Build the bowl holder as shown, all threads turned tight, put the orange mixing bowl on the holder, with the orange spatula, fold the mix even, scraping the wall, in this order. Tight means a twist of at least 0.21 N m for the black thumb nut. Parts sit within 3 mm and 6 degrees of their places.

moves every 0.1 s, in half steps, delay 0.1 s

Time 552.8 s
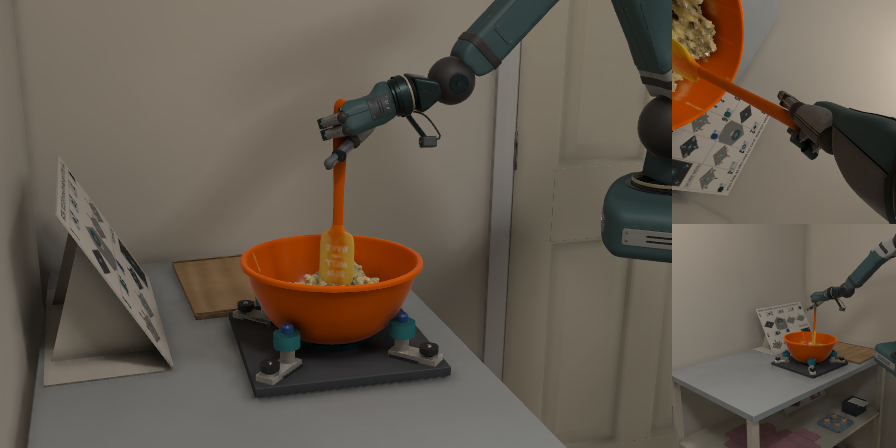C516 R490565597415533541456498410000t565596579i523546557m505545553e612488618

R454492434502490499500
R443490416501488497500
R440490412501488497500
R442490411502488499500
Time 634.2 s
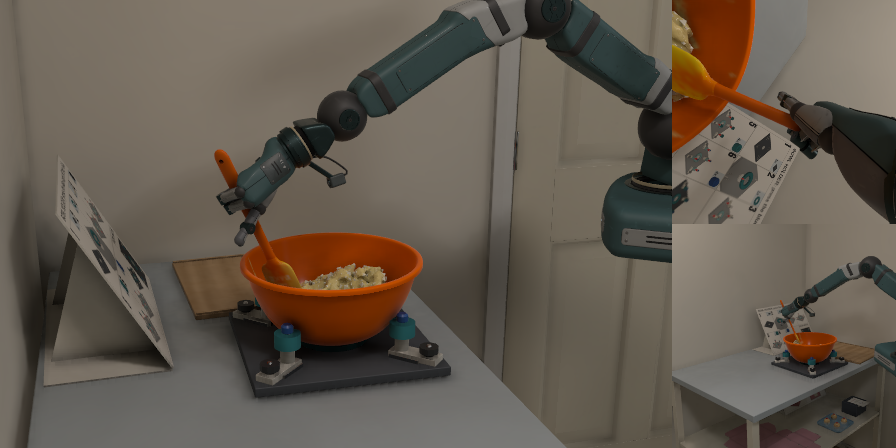C516 R455589572420547537469520407000t565596580i523547556m506545554e578517605

R572494412508476514500
R584494424507478515500
R595494436505478516500
R601496451503480517500
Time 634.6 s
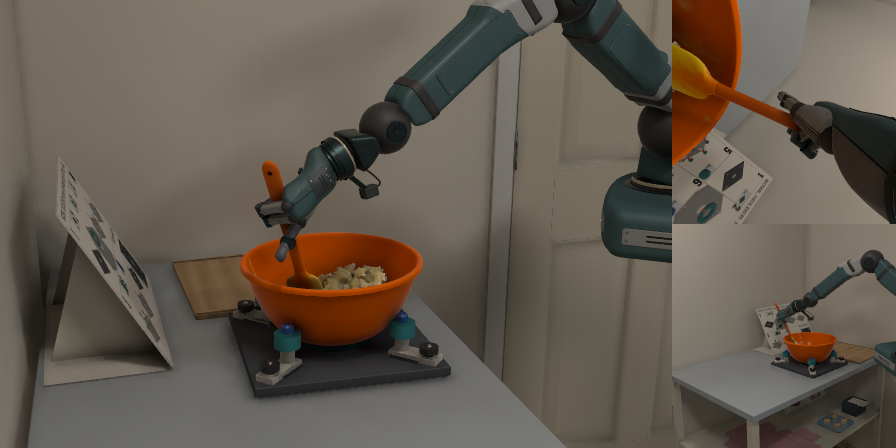C516 R470587554410537525483524405000t565596580i523547556m506545554e586510599

R606496476500484519500
R608494503496490519500
R605492529490496518500
R598492552486500516500
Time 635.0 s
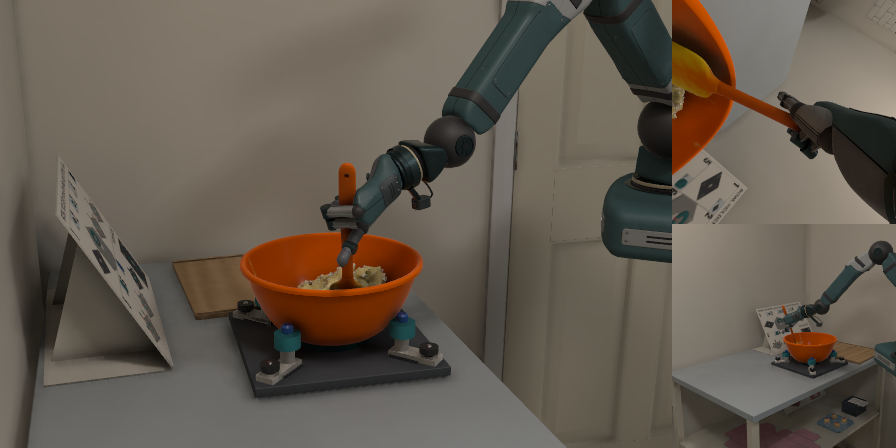C516 R492586551404524516490523403000t565596580i523547556m506545554e597501599

R584494570483506515500
R570496586481510512500
R553500599479516508500
R537502609477520505500t498501499i500502498
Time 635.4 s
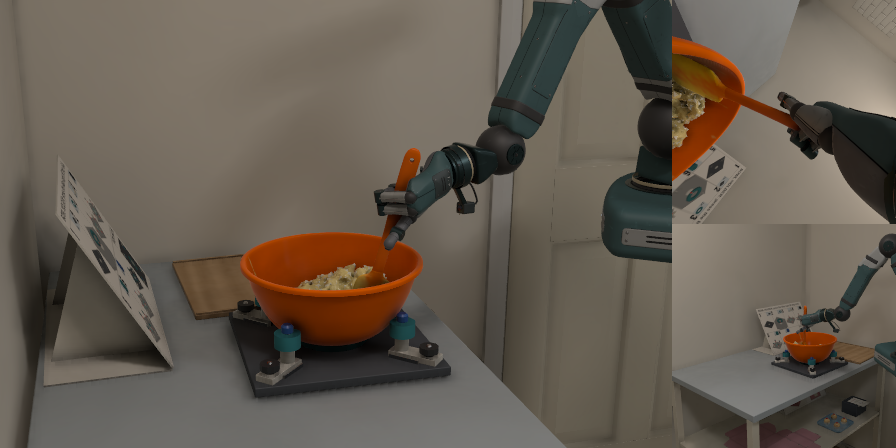C516 R509584565403516518484509402000t564596580i523547557m506545553e605494604

R526504613478522502500
R517504617478524499500t497501499
R506506619480526498500t497501500
R495506612482526497500t500500501
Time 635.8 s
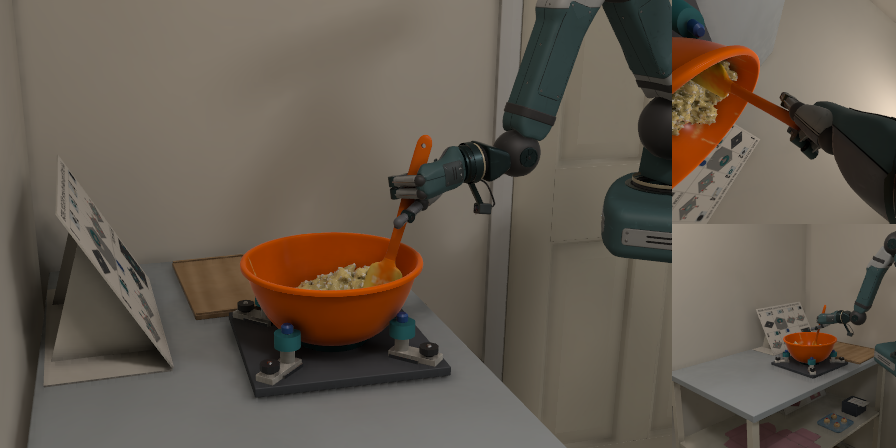C516 R515584587406518530469493405000t561598579i523547557m506545553e606492611

R493504575489518497500t504498501
hold
R499500510503502498500
hold
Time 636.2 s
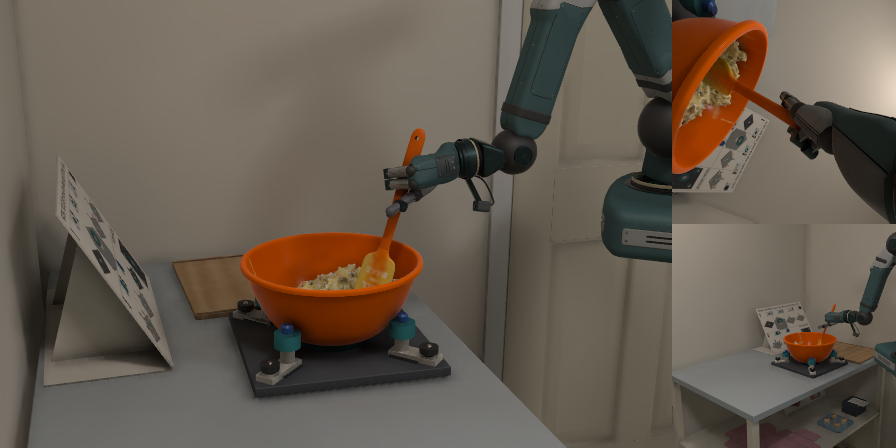C516 R515585599410521537460486410000t563598578i523547557m506545553e605492615

hold
hold
hold
hold
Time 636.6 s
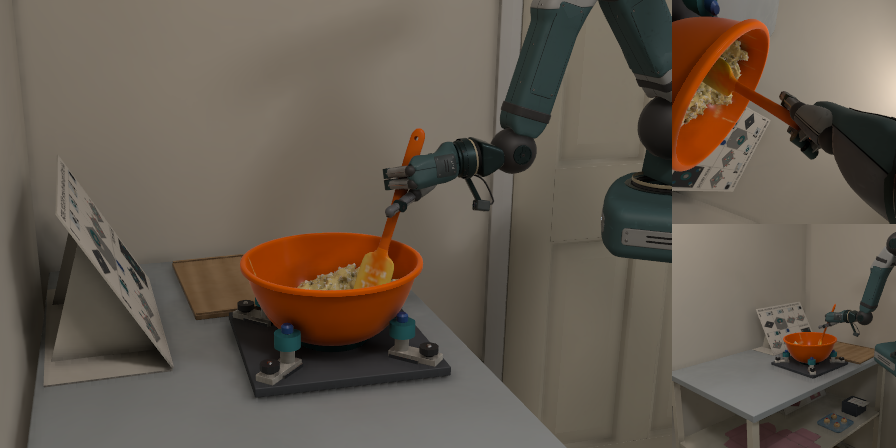C516 R514585600410521538459487410000t563597578i523547557m506544553e606492615

hold
hold
hold
hold
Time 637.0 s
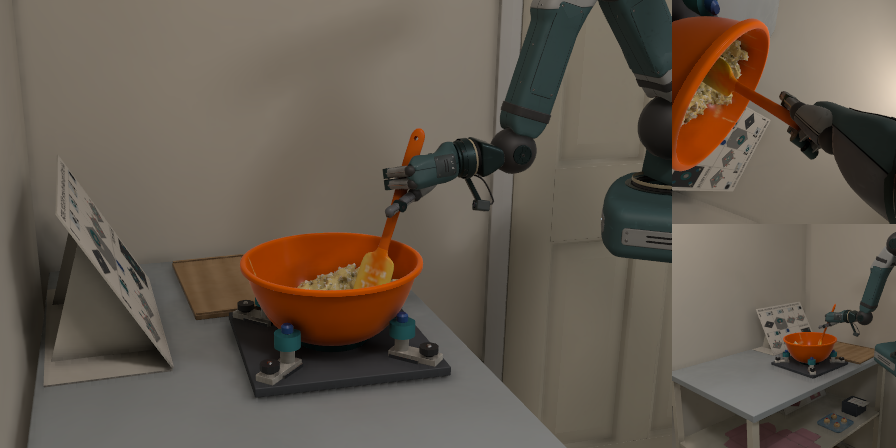C516 R514585600410521538459487410000t563597578i523547557m506544553e606492615

hold
hold
hold
hold
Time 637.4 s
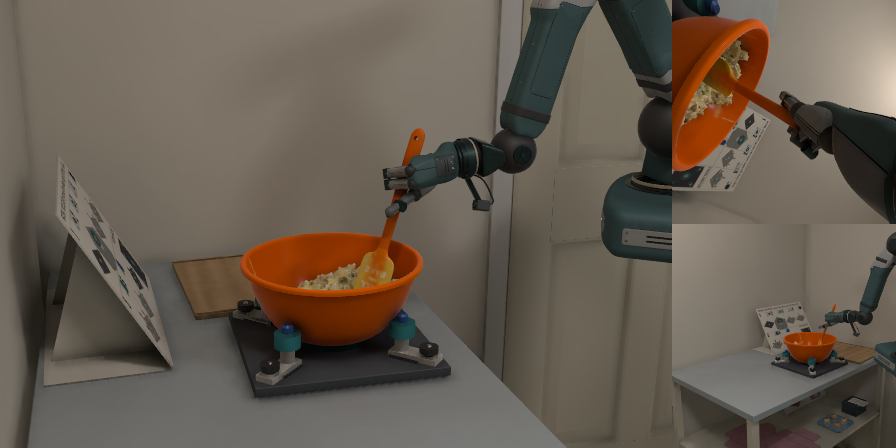C516 R514585600410521538459487410000t563597578i523547557m506544553e606492615

hold
hold
R493502545493512497500
R484506588487522494500
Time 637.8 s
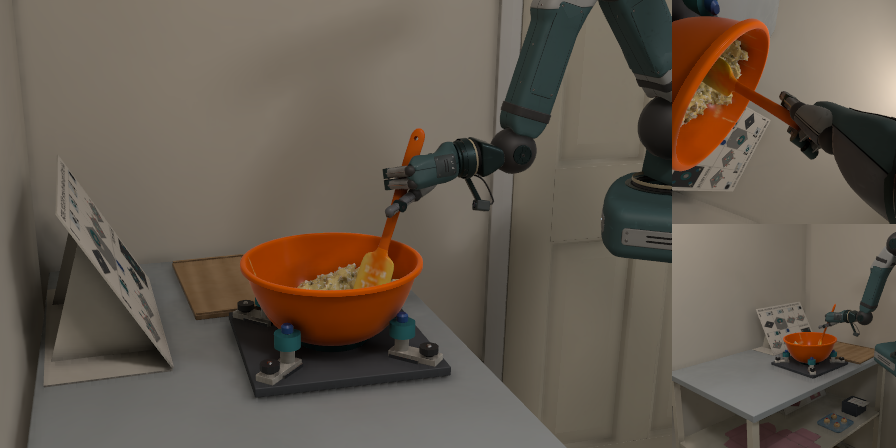C516 R514585600410522538459487410000t563597578i523547557m506544553e606492615

R471510608485526491500
R456510603486526490500
R438512593484524486500
R421514580485522483500
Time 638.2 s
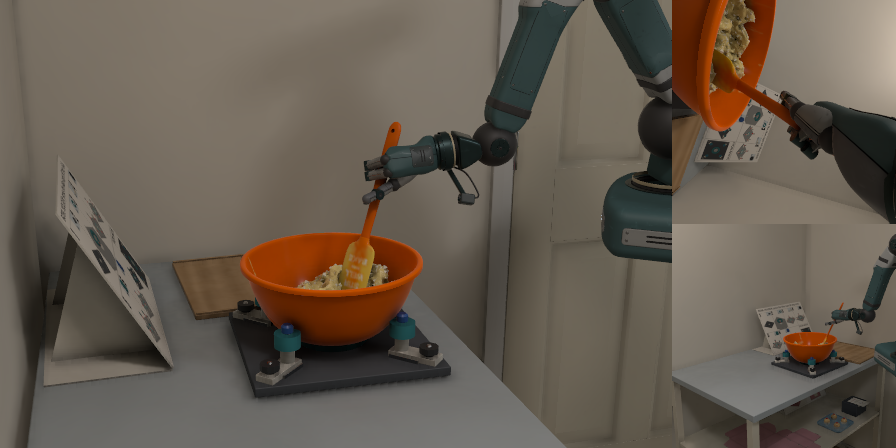C516 R507587621420533550442479421000t563598578i523547557m506544553e603492621

R405514559487516480500
R394512534489510479500
R392510501496502479500
R394506474503494479500
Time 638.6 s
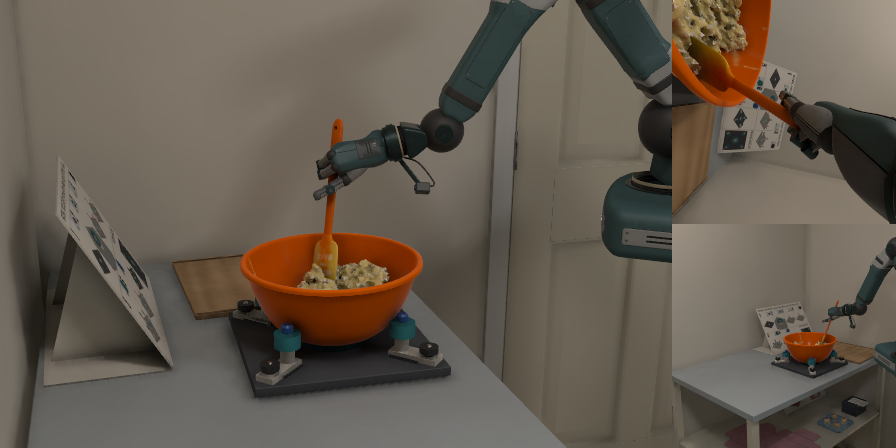C516 R487591631431549553432480430000t564597578i523547557m506545553e597496625

R399506452509488480500
R408504435511486484500
R422502421513482487500
R439500406516478492500
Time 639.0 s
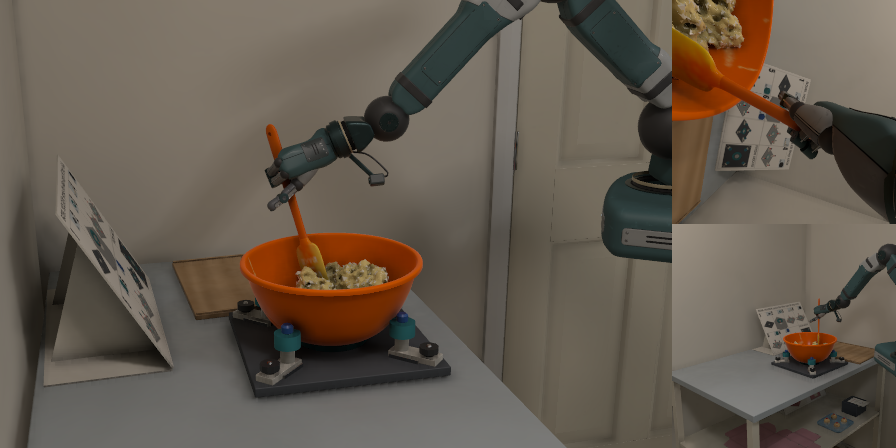C516 R466592618434556550437495422000t565596579i523547556m506545554e585506621

R468498395517476501500
R495496390517474508500
R514498387516474511500
R525500390515474512500
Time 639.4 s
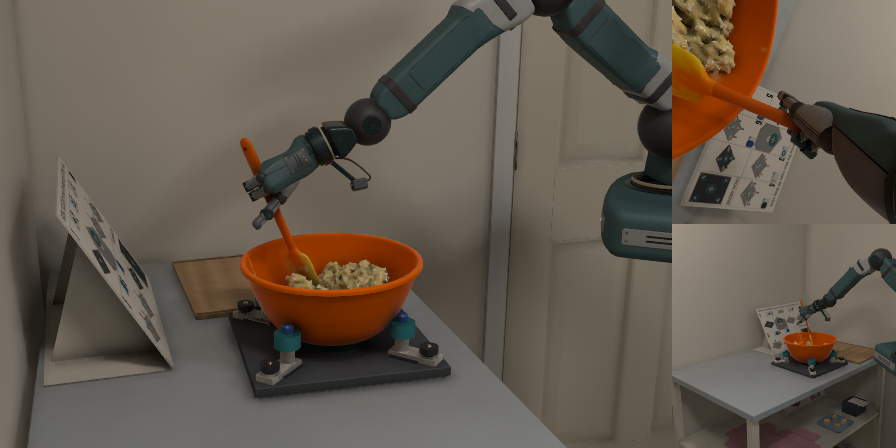C516 R462592599426549545450505413000t565596579i523546556m506545554e583508615

R537500394513476513500
R551496400508476516500
R573494421502480518500
R592494447497486518500
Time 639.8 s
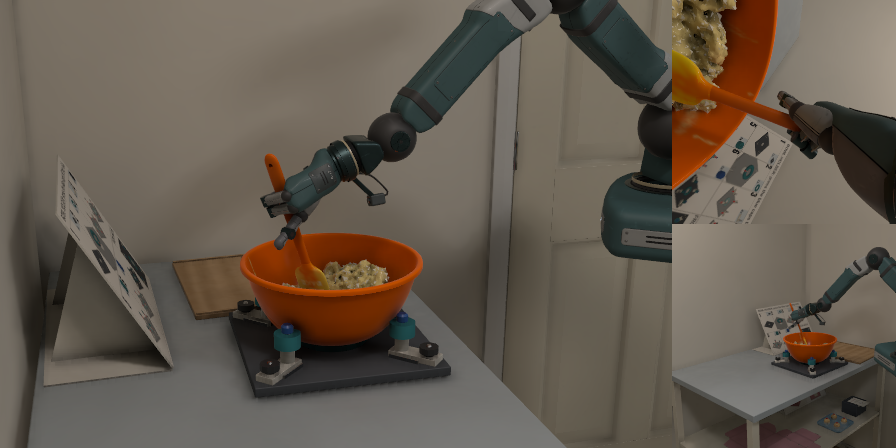C516 R473591576413537534467509406000t566595579i523546556m506546555e588506606

R601496484495492515500
R599500518494498513500
R580502556489506509500
R557504587489514505500
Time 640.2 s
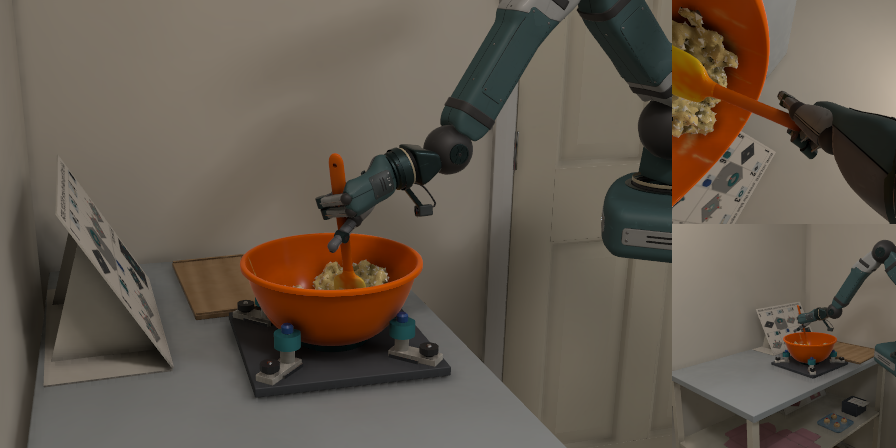C516 R491590575409529529471504404000t565596579i523546556m506545554e595500606

R526506606490520499500
R501508610492522495500
R467508594497520495500
R442504569501516497500
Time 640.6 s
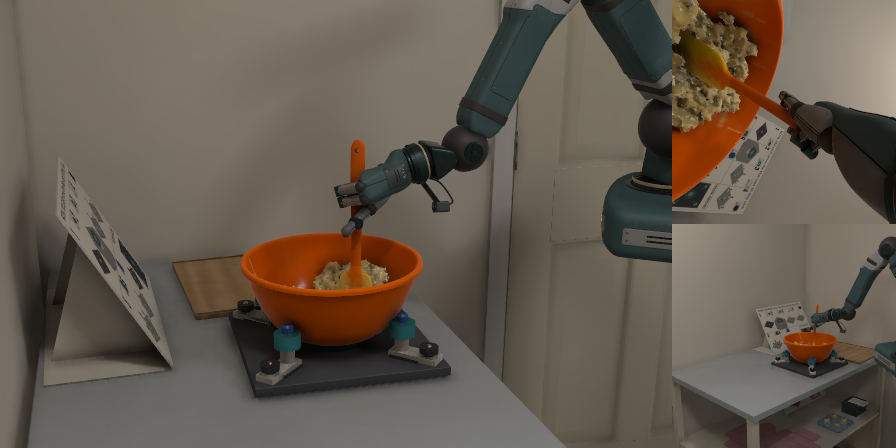C516 R495591595414532539458497409000t564597578i523547556m506545553e598497613

R431502522502506499500
R435500475502498499500
R458490437502490499500
R481476417503486501500
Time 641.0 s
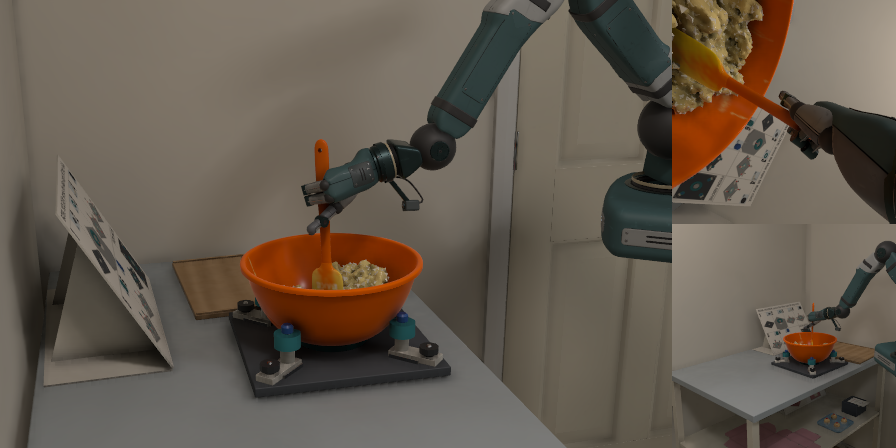C516 R482592597415534541455498411000t564597578i523547557m506545553e592501614

R497454417503486501500
R499436423504486500500
R497428427506486499500
R500430425508486497500
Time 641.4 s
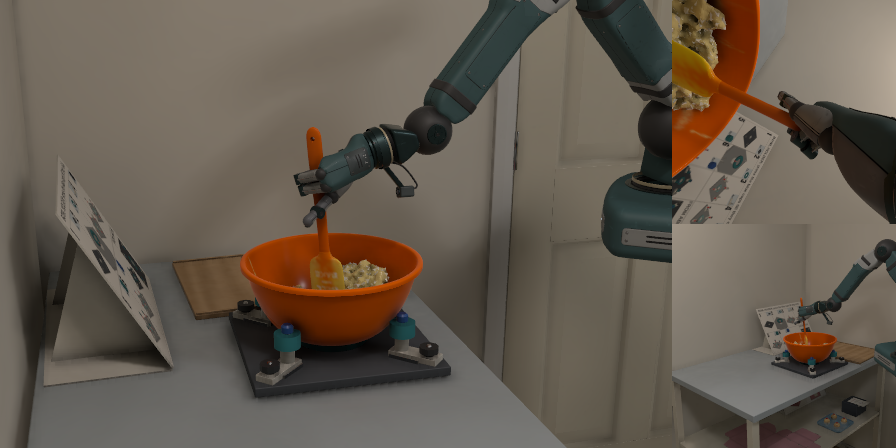C516 R480581580412533534465501406000t565596579i523546556m506545554e595499610

R519450417506484499500
R537474408504482502500
R545494406507480503500
R541498411508480502500
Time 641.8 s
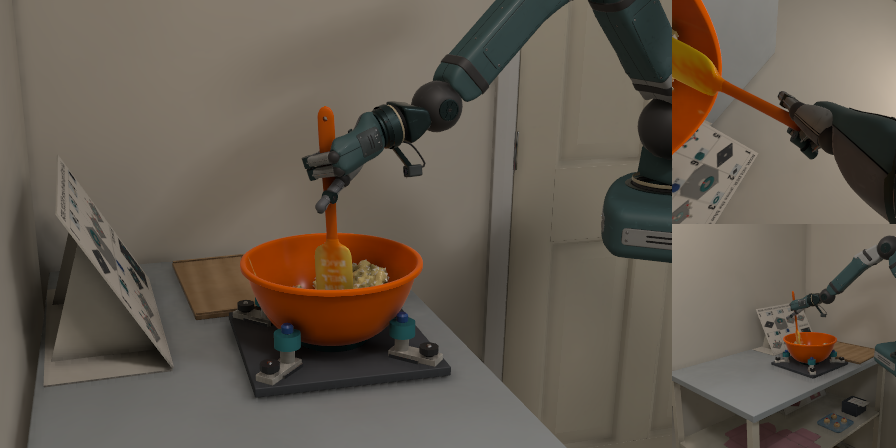C516 R485573563408531524476506403000t565596579i523546556m506545554e601496607

R526500444
R511500476
hold
hold
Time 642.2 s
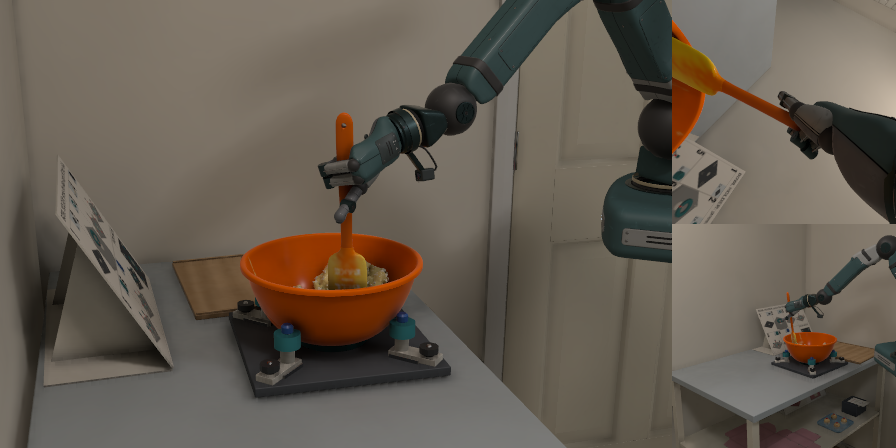C516 R489573553406530519483508402000t565596579i523546556m506545554e603496604

R502500499500500500500
hold
R502498499
hold
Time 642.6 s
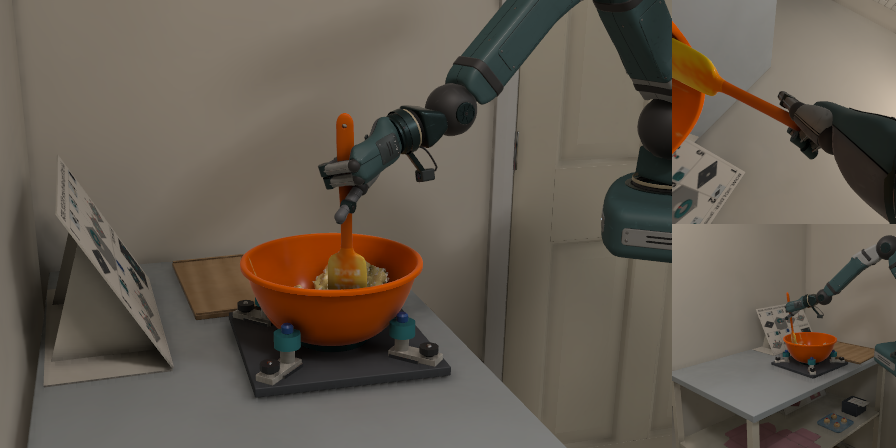C516 R489573553406530519483509402000t565596579i523546556m506545554e603496603

hold
hold
R500500500
hold
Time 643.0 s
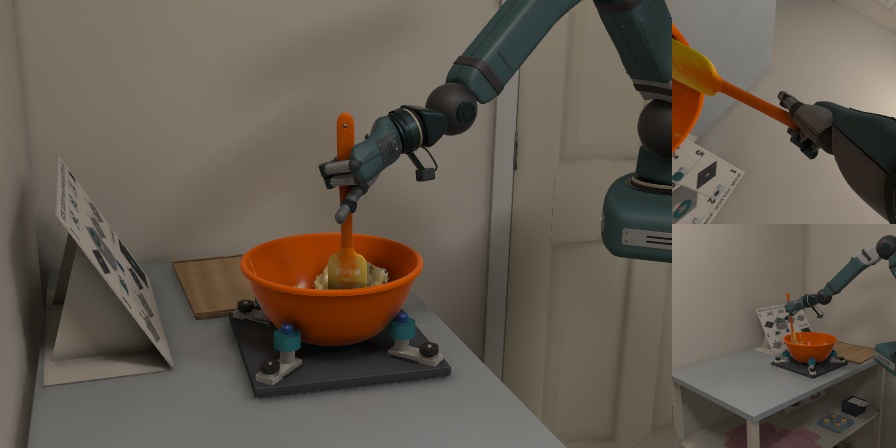C516 R489573553406530518483508402000t565596579i523546556m506545554e603496603

hold
hold
hold
hold
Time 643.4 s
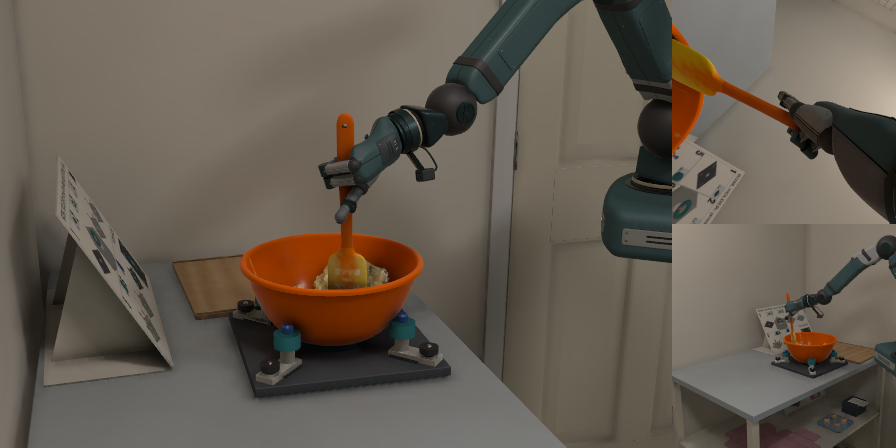C516 R489573553406530518483508402000t565596579i523546556m506545554e603496603

hold
hold
hold
hold
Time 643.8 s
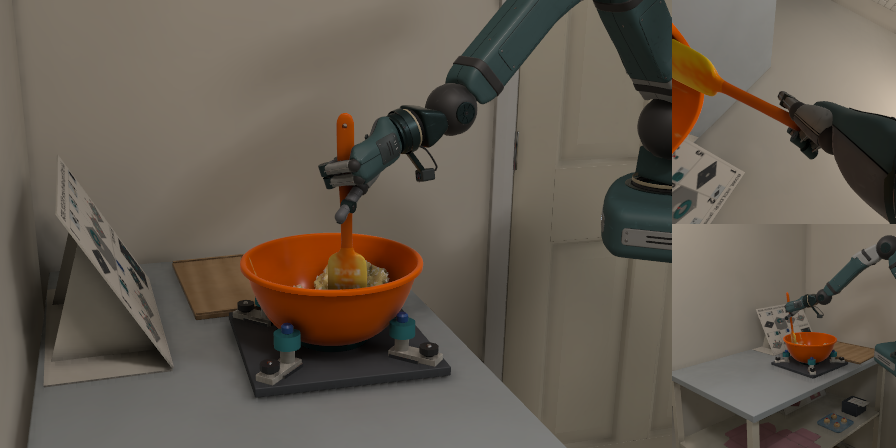C516 R489573553406530518483508402000t565596579i523546556m506545554e603496603

hold
R486526478513494499500
R467552459526488496500
R441564471526494489500
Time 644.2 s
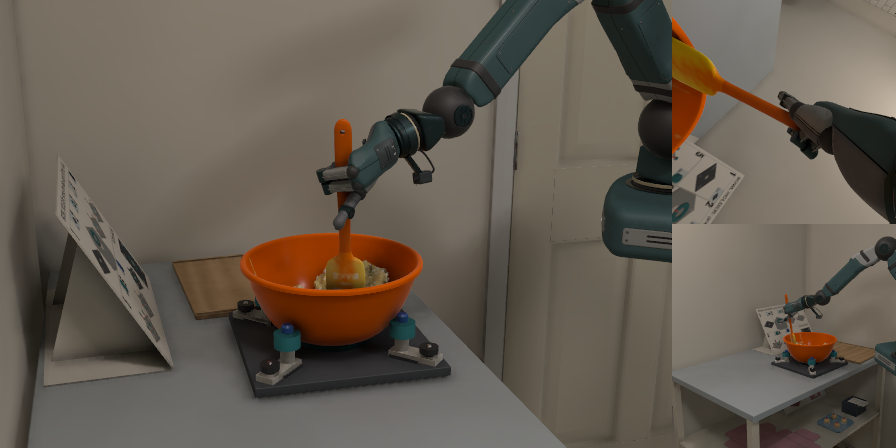C516 R486578549406529517487518402000t565596579i523546556m506545554e599499600

R419558499517502485500
R410542530508510483500
R409528550501516483500
R418516568493522485500
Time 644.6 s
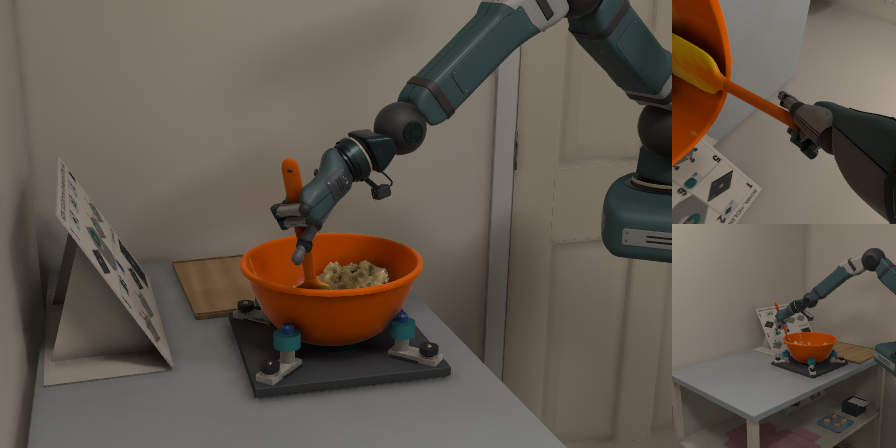C516 R470587552410537524486527405000t565596579i523547556m506545554e589508598

R433510582488524489500
R454508597484526493500
R475508603483526499500
R509506598489518512500
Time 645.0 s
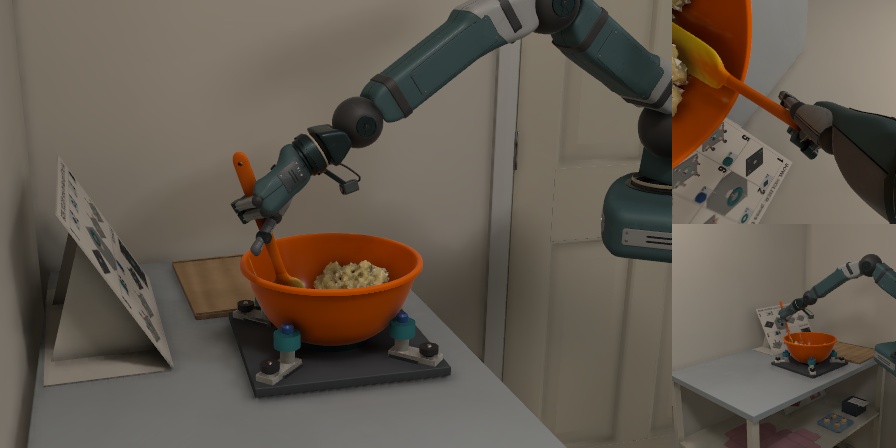C516 R458590569419547535471519406000t564597578i523547557m506545554e581514602

R547504586495510522500
R580504571502504529500
R592502560505500530500
R581494565507502522500
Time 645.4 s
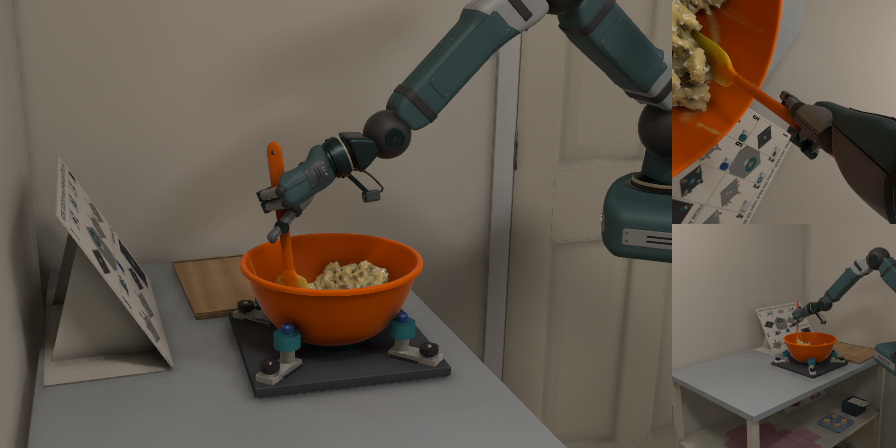C516 R469590585415536538462509408000t563598578i523547557m506544553e585507609

R561480568508504509500
R541452550508504502500
R527430524
R511430491503498498500
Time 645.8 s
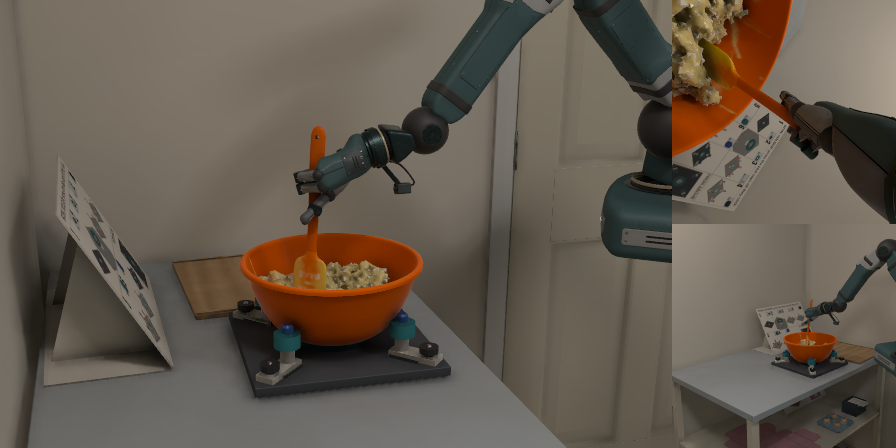C516 R480583596414529542459508409000t564597578i523547557m506544552e594499614

R494446464501494497500
R478470438500492496500
R467488421498490497500
R465496414498488497500
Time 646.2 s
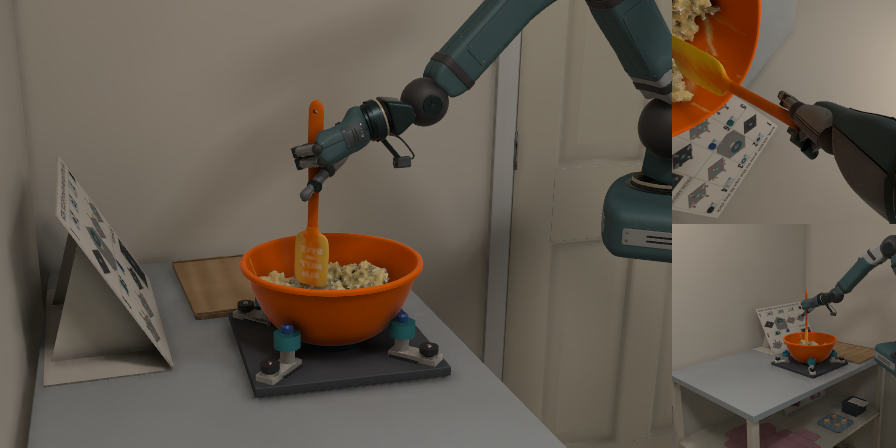C516 R478574587413531538463509407000t565596579i523547557m506545553e600495613

R465498411498490497500
R467500410495490496500
R469504409497490495500
R475518412506488491500
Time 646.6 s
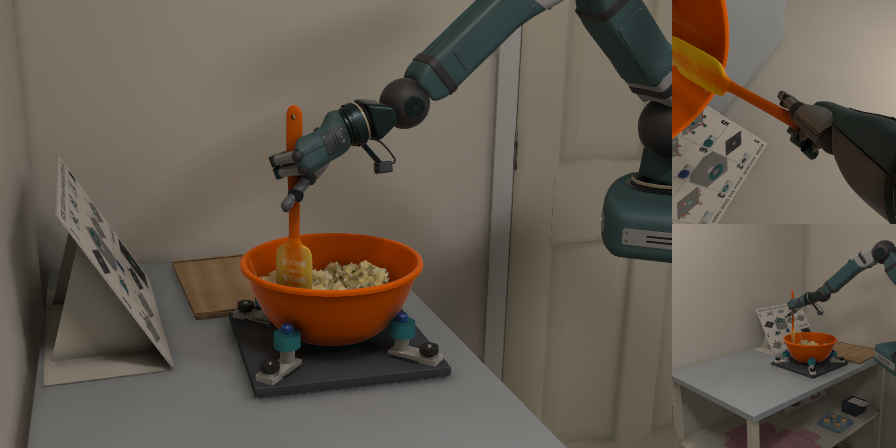C516 R471574569411534530470508405000t565596579i523547557m506545553e594500607

R490534416519484488500
R518546423524480492500
R547550433523478500500
R579540453516480507500
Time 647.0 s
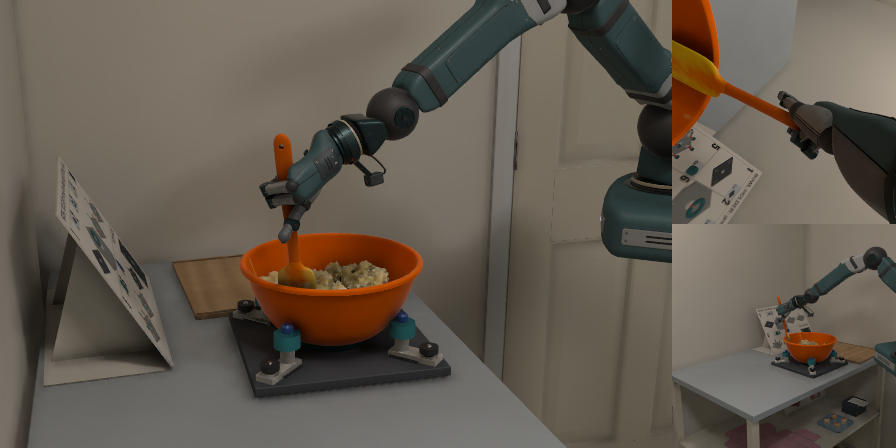C516 R470581553410536524483521404000t565596579i523546556m506545553e589507600

R601526477507484512500
R613510500499488517500
R612504517496490519500
R598500543490498518500
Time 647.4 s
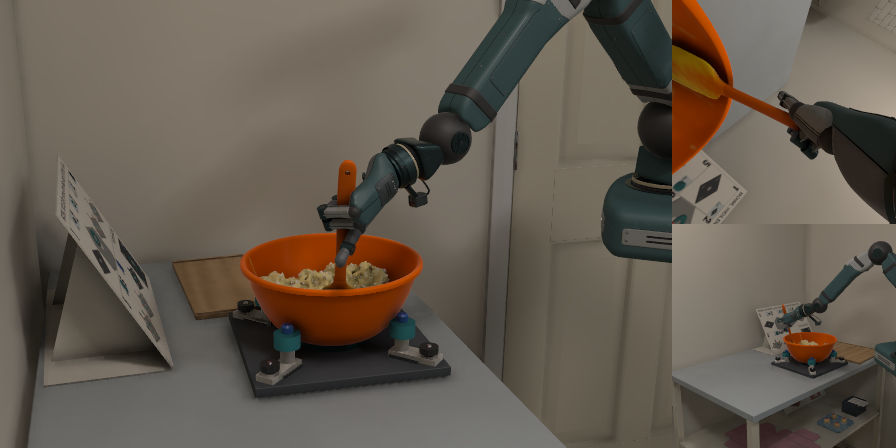C516 R491586549404525515491525404000t565596579i523546556m506545553e597501599

R576500568482506513500
R543504591478516507500
R513510603477522500500t497501500
R475518603482524490500t496502500
